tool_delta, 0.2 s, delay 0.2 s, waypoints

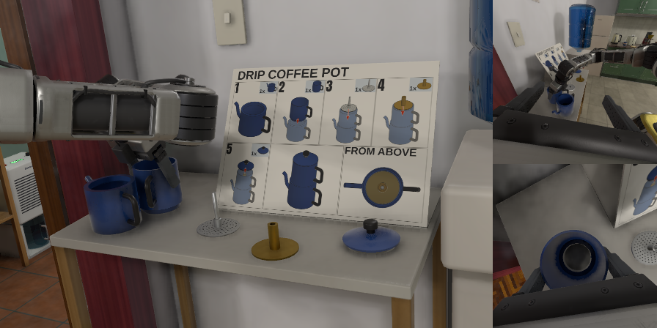R -223 345 1079, 26 91 31, 77 0 -63, 91. L -523 87 1032, 95 24 -22, -27 17 -95, 110. Camera 418, -3 30 95, 99 11 0

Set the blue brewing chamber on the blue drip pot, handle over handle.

R539504446510500477490 L500500500
